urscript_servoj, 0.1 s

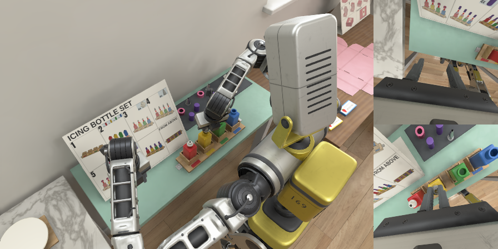R joints 100 7 -90 114 -94 99 -51, 340 15 149, 29 -13 -95, -39 -92 0, 13. L joints 115 87 -95 122 101 -106 34, 320 370 193, 1 0 -100, -5 -100 0, 57. Torso joints 412. Base. Camera -37 497 947, 43 -43 -79, -70 -71 0
servoj([1.7485, 0.1284, -1.5678, 1.9886, -1.6426, 1.7264, -0.8965]) # right
rq_move(224) # right
servoj([1.9995, 1.5102, -1.6572, 2.1209, 1.7677, -1.8419, 0.5884]) # left
rq_move(122) # left
set_torso([0.412])
set_base([0.000, 0.000, 0.0000])

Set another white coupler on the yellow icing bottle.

servoj([1.7382, 0.1256, -1.5804, 1.9868, -1.6573, 1.7181, -0.8952]) # right
rq_move(255) # right
set_base([0.000, 0.000, -0.0001])
